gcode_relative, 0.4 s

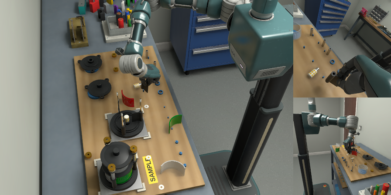R 405 -162 115, 5 -12 -99, -90 -44 0, 0, tips 15 41 124, 23 54 125, 7 53 125, -9 40 59, -21 40 53. Base. Camera 626 814 1088, -15 -67 -73, -97 22 0

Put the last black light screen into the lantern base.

G91 G1 X51.0 Y43.7 Z52.4 A-0.4 B0.1 C-1.6 S0.0
M100 (ring) -0.9 1.6 -1.8
M100 (little) -0.3 0.8 -1.0
